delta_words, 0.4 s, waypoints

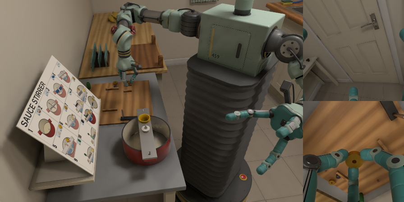R -145 627 961, 0 100 0, -93 0 -36, 22, tips 0 -18 147, 17 10 146, -17 10 146. L 227 394 345, -88 7 -47, -47 -7 88, 142, tips 0 82 147, 71 -41 147, -71 -41 147. Base. Camera 788, -2 62 79, 100 3 0

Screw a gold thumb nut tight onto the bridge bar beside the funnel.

R right 69 up 20 near 150 ccw 19 close 15t500512494i485490492m516492492 L right 0 tipaway 0 B500500500
